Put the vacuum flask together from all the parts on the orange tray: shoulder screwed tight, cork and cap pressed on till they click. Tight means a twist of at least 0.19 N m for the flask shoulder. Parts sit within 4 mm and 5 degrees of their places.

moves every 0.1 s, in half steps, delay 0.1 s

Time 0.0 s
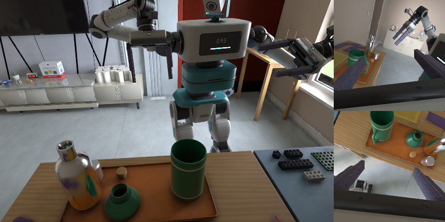C532 R486571414508591459403497474128e422531484 L592556420402509484482457588128e678592489

hold
B504500494
B513500479
B524499461
R498502497 L499502494 B532498449
B533498446
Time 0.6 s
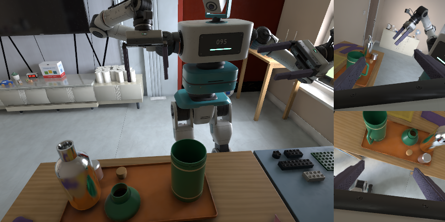C532 R478570413504591459401497484128e422531489 L584556407401509494491457590128e677592468

B528499454
B518500470
L501498504 B507500488
R503498503
hold
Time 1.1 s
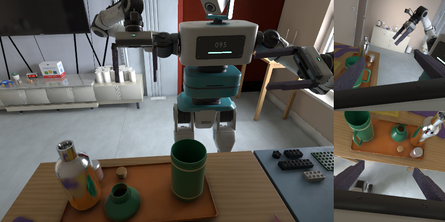C532 R470570412500591459400498494128e422531493 L575556397400509504500457590128e674592447

hold
R500502497
hold
hold
R490508480500500500460
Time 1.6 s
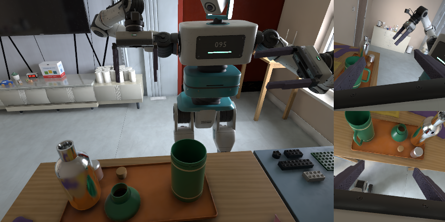C532 R471571412500591459400497494128e422531493 L575556397400509503499457590128e674592448

R479518458500500500460
R467530436500500500460
R461534422
R460536415
R460532415498500501466
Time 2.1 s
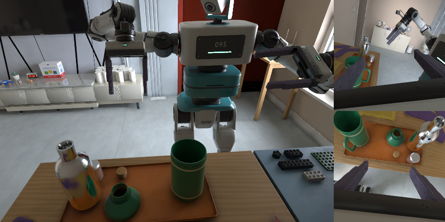C532 R462578395501591459400498493088e419537481 L575556397400509503499457590128e674592448

R465526433
R472520450497502500500e497590442
R479516458e504584444
R480514456e509562450
R467512444498506501500e513552448
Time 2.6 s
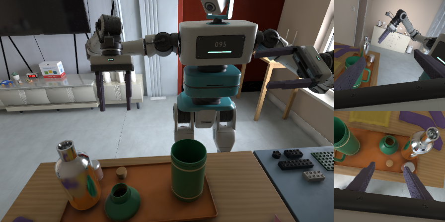C532 R455584380501591459400498494075e419558465 L575556397400509503499457590128e674592448

R451510429497514503500e518548442
R438500424496520501500
R433484426494524500500
R429472434493524498500e514496456
R430466442492522499500e508480469
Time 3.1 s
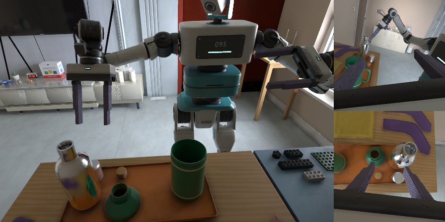C532 R439583361494590457401499511075e424565450 L575556397400509503499457590128e674592448

R438478453493518501500e506484479
R453502464494514500500
R472522477496510501500
R486530491
R495522497
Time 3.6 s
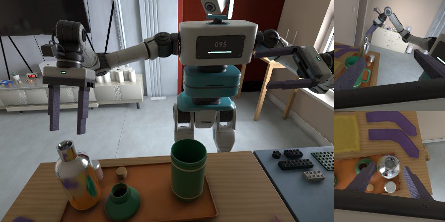C532 R428584353489588454403499522075e424564447 L575556397400509503499457590128e674592448

hold
R500502500
hold
hold
R499512493
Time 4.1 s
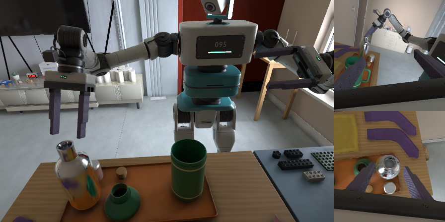C532 R428585353489588454403499522075e424564448 L575556397400509503499457590128e674592448

R497528484
R494540478
R494546476
R496542477
R495534483500500500464
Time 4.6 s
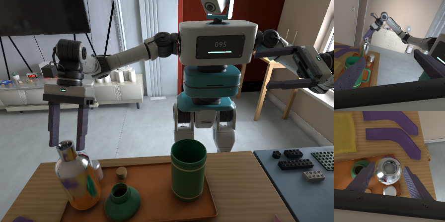C532 R427595348489588454403500522075e426568446 L575556397400509503499457590128e674592448

R498520489
R499508496
R499502498
hold
R500500500
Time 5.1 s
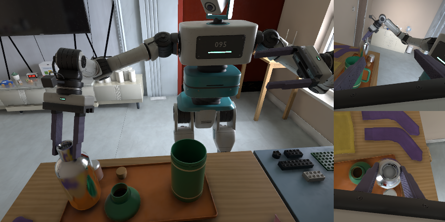C532 R426598346489588454403500522045e426569446 L575556397400509503499457590128e674592448

hold
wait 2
R503476500
R506450500
R514426501499498498500
R528420505500492500500
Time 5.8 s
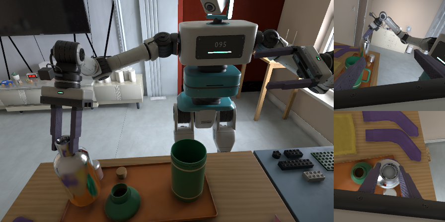C532 R428589346490589455402500522046e427566442 L575556397400509503499457590128e674592448

R548420506500482500500
R568426507500474500500e507468478
R582436508500468500500e502456485
R587442508503466500500e504452486
R591446510502466499500e507456483
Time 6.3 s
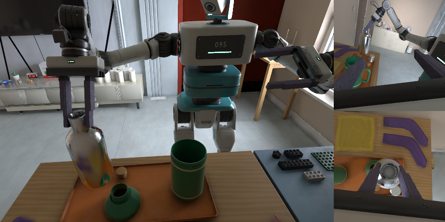C532 R446571348500590455400499498046e429556436 L575555397400509504499457590128e674592448

R591446510499466498500e510462481
R591446510499464498500e513464481 Le503498500
R591446510499464498500e519466476
R591446510497466500500e518462479
R591446510497468500500e524464473
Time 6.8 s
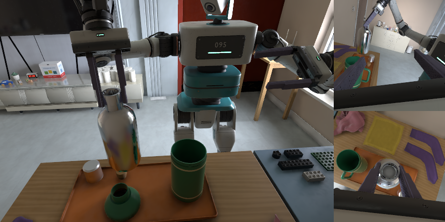C532 R471557351516589458406500465046e434546430 L575555397400509504499457590128e674592448

R584446511496474498500e524464476
R577452509496480498500e524464479
R559462507497488500500e519472486
R541474504
R518486503
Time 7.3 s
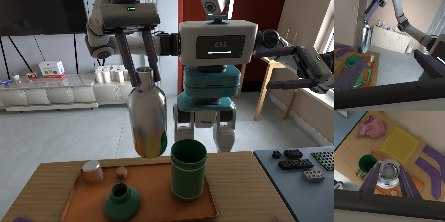C532 R489546353522588459413499451046e440538424 L575556397400509503499457590128e674592448

hold
R498498501
hold
R506498500
R527498503
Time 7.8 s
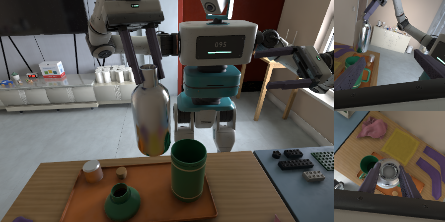C532 R490546353523588459413499451046e441538424 L575556397400509503499457590128e674592448

R553498506
R573498508
R582498508e528480481
R580500507e526474485
R572504506e528482483
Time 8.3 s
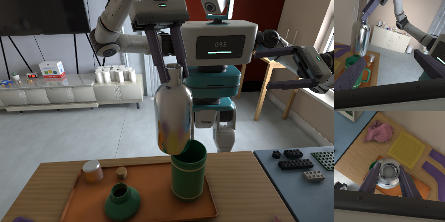C532 R509546355522588459413499451046e447534418 L575556397400509503499457590128e674592448

R549516505e516498488
R524528503
R507542502
R501556502
R498566501
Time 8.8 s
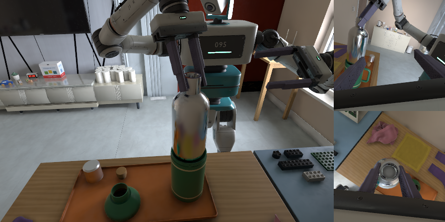C532 R516556355523588458413499451046e448538417 L575556397400509503499457590128e674592448

R498574501
R498578501
R498580501
R501580502
R501578502
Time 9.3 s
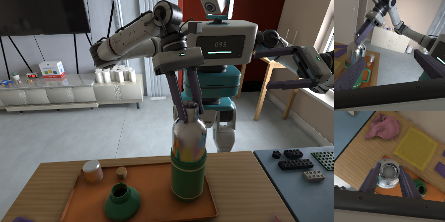C532 R516578355523588458413499451046e442549420 L575556397400509503499457590128e674592448

R498572501e485524513
R498562501
R500546503
R500530503
R500520500
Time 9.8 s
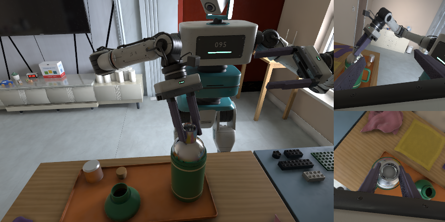C532 R516593356523588459413499451046e440555422 L575556397400509503499457590128e674592448

R500518500500500500530
R500514500
hold
R500504500
hold
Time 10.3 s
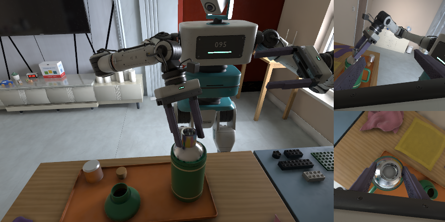C532 R516596355523588458413499451076e440556423 L575556397400509503499457590128e674592448

hold
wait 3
R494478511
R483458523502500499510
R467452532503504497500
R452464537509512498500
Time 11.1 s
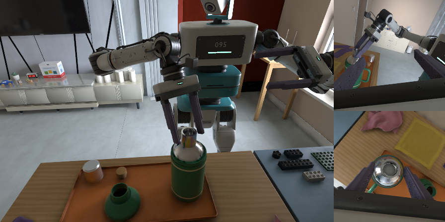C532 R513590359523588459413500452076e437554426 L575556397400509503499457590128e674592448

R432494538516526497500
R417528536523538493500
R409552524529550491500
R410564510530556492500
R414568490530558495500
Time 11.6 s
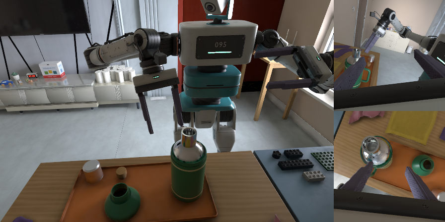C532 R493595367517594470402512484086e429555437 L575556397400509503499457590128e674592448

R415564473529558496500
R422560457527558500500
R429556443524560503500e531506454
R432552435524560506500e542504445
R434550431522558507500e554506437
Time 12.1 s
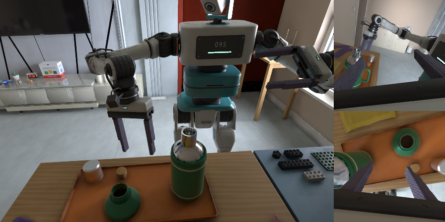C532 R471612357507599489410511542086e435558429 L575556397400509503499457590128e674592448

R440556438517548507500e553508443
R452560449509536508500
R471554467505522506500
R488544484
R498524494
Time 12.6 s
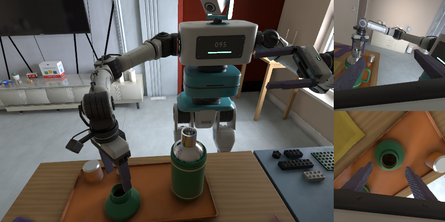C532 R459626344501600501430500571086e446561418 L575556397400509503499457590128e674592448

hold
R500500500498500501500
hold
hold
R502514499
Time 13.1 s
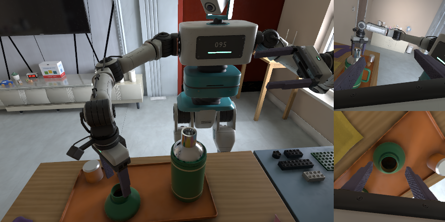C532 R459628344500600500429500571086e446562418 L575556397400509503499457590128e674592448

R502528499
R502538499
R499538498
R500534500
R500526500500500500465
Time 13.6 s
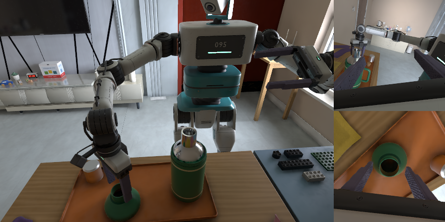C532 R459637344500600500429500571086e447565418 L575556397400509503499457590128e674592448

R500516500
R502506499
hold
R500500500
hold
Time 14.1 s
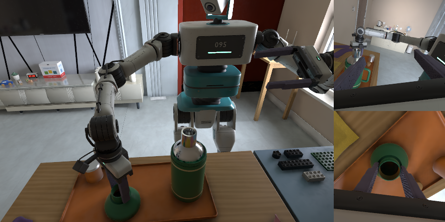C532 R459640344500600500429500571055e447566418 L575556397400509503499457590128e674592448

hold
R500500500500500500495
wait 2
R500472500 L489520488496500498500
R500440500 L478544474493500495500
R503412500500494500500 L467564462489500494500
R507396505500486500500 L460576455486500491500
R514390509500478500500e491452502 L458582452485500489500
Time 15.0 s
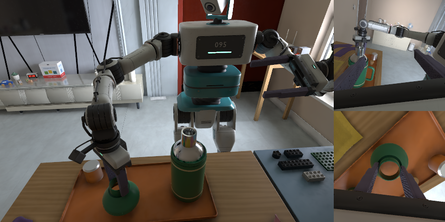C532 R460625344500600500427500568055e445560418 L570566391401513503498463593128e669596444

R520392514500472500500e494450500 L458584452485500489500
R528396520503468500500 L458584452485500489500
R537398524503468500500 L459584451485500489500
R548404530500468500500 L459582451485502489500
R554410535500468500500e503450500 L458582452485502489500
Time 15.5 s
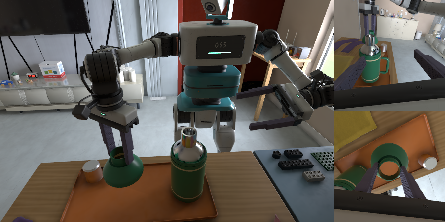C532 R467596349500600500411500546055e445548418 L558589377403522502497476597128e657601436

R561416539502466499500e502434506 L458584452485500489500
R567422543502468499500e505428509 L459584451485500489500
R567428543502474499500e511430509 L459582451485502489500
R564436540502480499500e515434508 L458582452486502491500
R552450532502488499500e515446508 L453576459486502491500
